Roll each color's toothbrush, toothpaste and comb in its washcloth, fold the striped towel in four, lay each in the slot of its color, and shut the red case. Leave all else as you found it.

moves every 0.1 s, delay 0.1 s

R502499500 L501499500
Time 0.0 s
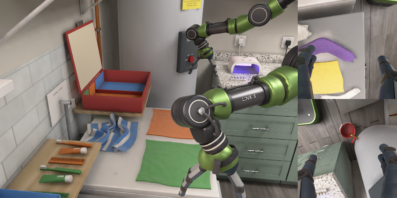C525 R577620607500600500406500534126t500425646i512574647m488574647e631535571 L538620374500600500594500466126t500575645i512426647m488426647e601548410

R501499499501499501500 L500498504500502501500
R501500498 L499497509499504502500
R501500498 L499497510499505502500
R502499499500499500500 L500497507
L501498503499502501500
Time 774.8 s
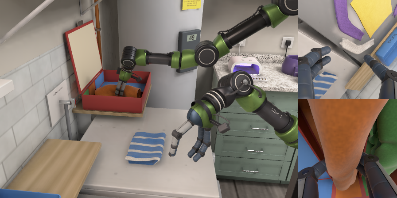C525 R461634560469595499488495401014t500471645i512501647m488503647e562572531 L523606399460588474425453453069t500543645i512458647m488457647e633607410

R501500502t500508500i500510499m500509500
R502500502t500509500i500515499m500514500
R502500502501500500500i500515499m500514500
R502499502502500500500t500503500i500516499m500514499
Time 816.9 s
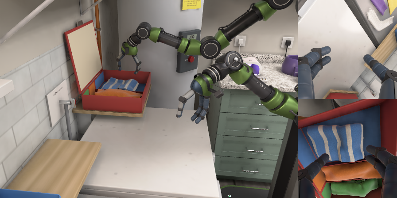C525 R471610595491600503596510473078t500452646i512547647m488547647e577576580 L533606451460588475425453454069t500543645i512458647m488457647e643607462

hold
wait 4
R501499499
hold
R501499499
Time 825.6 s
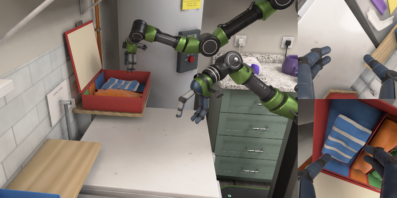C525 R471604590482598511536518409069t500457645i512542647m488542647e572572570 L533606451460588475425453454069t500543645i512458647m488457647e643607462

R497482492508485502500t500504500i500497500m500497500
R496482492508485502500t500501500
R496481492508485503500t500504500i500497500m500497500
R495481493508486503500t500501500i500499500m500499500
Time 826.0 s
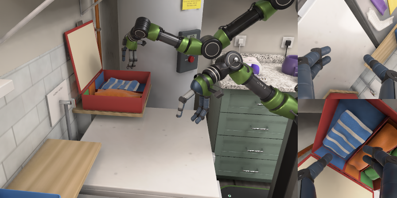C525 R469598587477596517552527419063t500460645i512539647m488539647e574574568 L533606451460588475425453454069t500543645i512458647m488457647e643607462

R495481493508486504500t500504500i500497500m500497500
R494480493507487504500t500501500i500499500m500499500
R494481492507487505500t500504500i500497500m500497500
R494480492507488505500t500501500i500499500m500499500
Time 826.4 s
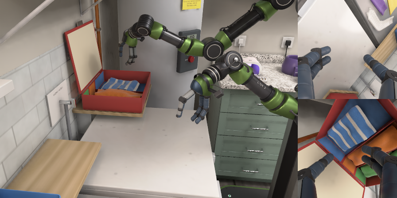C525 R467591585470593522563536432058t500463645i512537647m488537647e576576567 L533606451460588475425453454069t500543645i512458647m488457647e643607462

R494481493507488505500t500504500i500497500m500497500
R494480493507488506500t500501500i500499500m500499500
R493479493506488506500t500504500i500497500m500497500
R492478493506489507500t500501500i500497500m500497500
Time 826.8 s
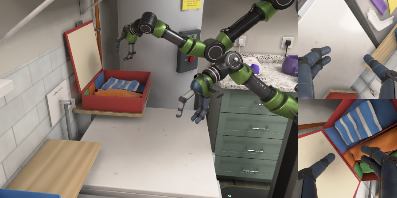C525 R464585582461589524570546445053t500465645i512535647m488535647e577577566 L533606451460588475425453454069t500543645i512458647m488457647e643607462

R490477493506489507500t500503499
R489476493506489508500t500501500i500497500m500497500
R488475493506489508500t500503500
R487475493506489509500t500501501i500497500m500497500
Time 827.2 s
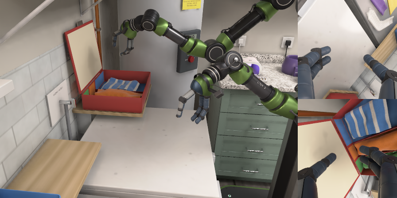C525 R460577579450583525572555458047t500468645i512532647m488532647e578578566 L533606451460588475425453454069t500543645i512458647m488457647e643607462

R486475493505490509500t500503499i500497499m500497499
R485475494505490509500t500502500i500497500m500497500
R484475494504491509500t500503500i500497500m500498500
R484476495504491509500m500497500
